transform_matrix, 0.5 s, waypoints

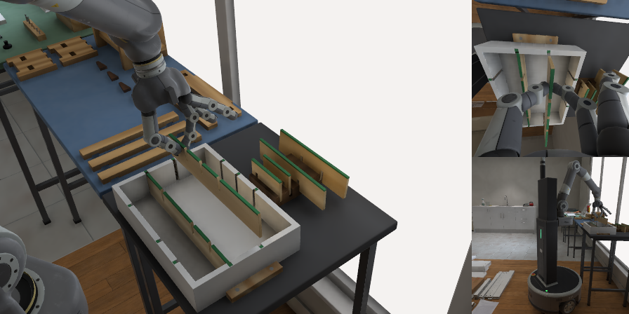R 528 -70 145, 1 -20 -98, 86 -50 11, 0, tips 0 -12 174, 30 104 173, 0 10 177, -30 126 155. Base. Camera -211 -563 800, 70 34 -62, 39 -92 -6
matrix: 0.517 0.856 0.013 0.528 0.840 -0.504 -0.198 -0.070 -0.163 0.113 -0.980 0.145; gripper: 0.000; thumb: 0.000 -0.012 0.174; index: 0.030 0.104 0.173; middle: 0.000 0.010 0.177; ring: -0.030 0.126 0.155
base: 0.000 0.000 0.000

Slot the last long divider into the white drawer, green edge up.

matrix: 0.513 0.858 0.008 0.528 0.839 -0.499 -0.218 -0.069 -0.183 0.118 -0.976 0.137; thumb: 0.000 0.015 0.159; index: 0.030 0.110 0.169; middle: 0.000 -0.033 0.148
